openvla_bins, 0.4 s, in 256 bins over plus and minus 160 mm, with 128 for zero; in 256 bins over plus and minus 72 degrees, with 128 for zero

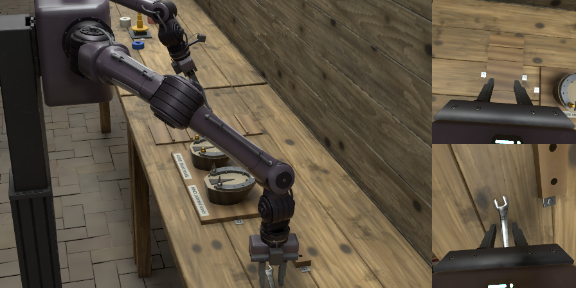R 134 328 1604, -1 89 45, 100 -3 8, 34. L -65 -200 2287, 40 77 50, 25 44 -86, 44. Camera 1029, 2 -89 -45

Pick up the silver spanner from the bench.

128 127 127 128 128 128 0 128 128 128 128 128 128 101
